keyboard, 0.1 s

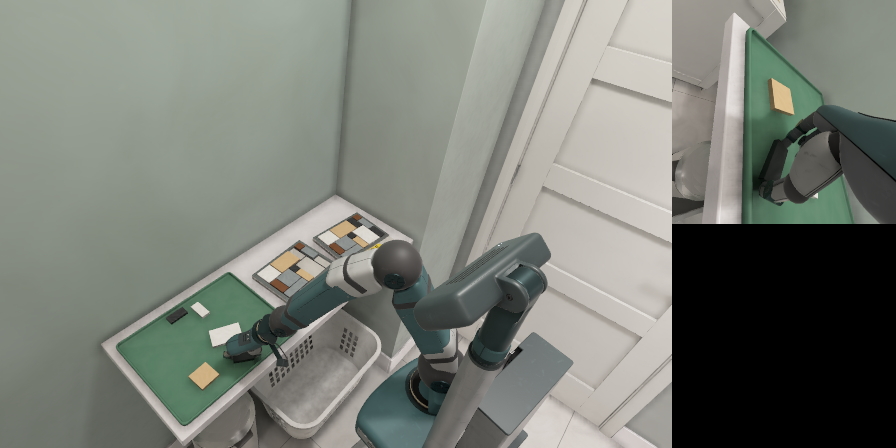R -185 1090 681, -4 96 27, -99 0 -12, 35, tips 14 13 125, 15 82 125, 7 44 68. Base. Camera 1109, 4 65 76, 100 -7 0

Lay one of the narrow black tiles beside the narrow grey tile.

> a1 f1 w1 k2 e3 x15
